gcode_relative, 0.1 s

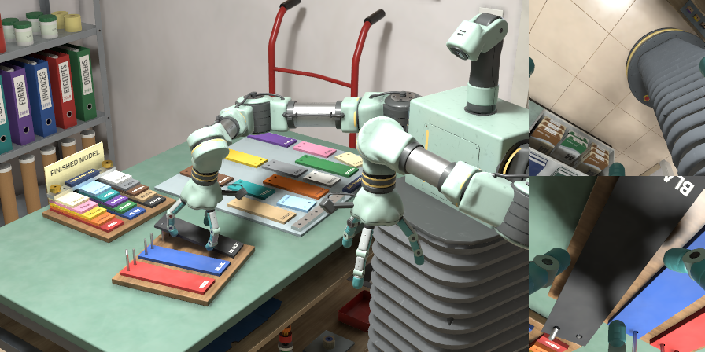R 530 -365 901, 6 -20 -98, 82 57 -6, 89, tips 0 -52 146, 45 26 147, -45 26 146. L 427 149 1050, 0 0 -100, 0 -100 0, 142, tips 0 82 147, 71 -41 147, -71 -41 147. Base. Camera 1285 1147 1840, -48 -77 -43, -85 53 -1

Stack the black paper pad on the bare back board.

T1 G91 G1 X0.1 Y-0.3 Z-3.0 A0.0 B0.0 C0.0 S88.7
